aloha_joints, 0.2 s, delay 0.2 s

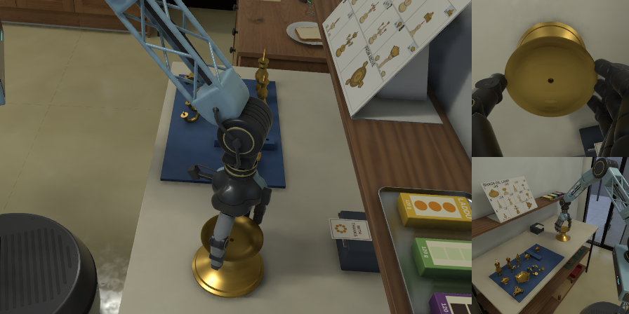R joints 53 49 11 88 -13 44 -84, 583 -539 116, -1 0 -100, 68 73 -1, 124, tips 0 -74 176, 30 66 178, 0 73 178, -30 70 178. Torso joints 564. Camera 301 -1159 906, 31 70 -65, 94 -34 8
[0.926, 0.862, 0.192, 1.535, -0.221, 0.769, -1.463, 0.82, 0.000, -0.074, 0.176, 0.030, 0.066, 0.178, 0.000, 0.073, 0.178, -0.030, 0.070, 0.178, 0.564]

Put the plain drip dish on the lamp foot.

[0.924, 0.868, 0.190, 1.538, -0.223, 0.757, -1.460, 0.72, 0.000, -0.037, 0.175, 0.030, 0.048, 0.179, 0.000, 0.055, 0.180, -0.030, 0.051, 0.179, 0.564]
